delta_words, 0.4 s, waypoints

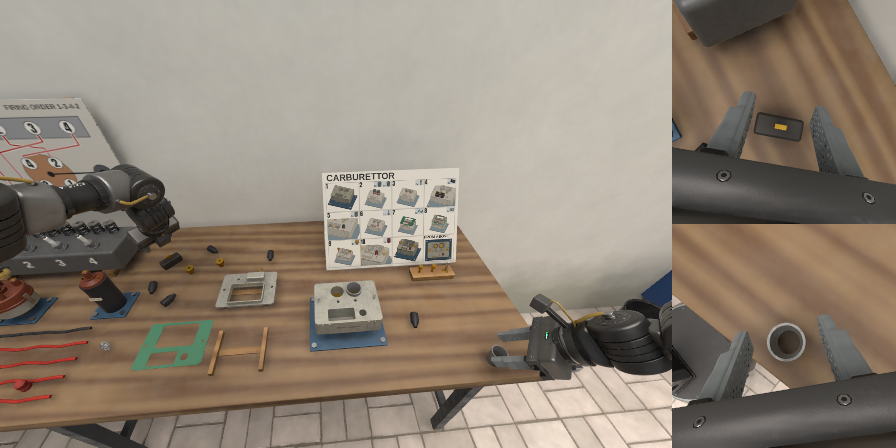R 368 569 259, -44 84 33, 60 0 80, 58. L -540 530 557, -48 81 34, 58 0 82, 50. Base. Camera 1475, 0 63 77, 100 0 0

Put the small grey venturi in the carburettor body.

R down 7 tipaway 0 L right 0 tipaway 0 B500500499
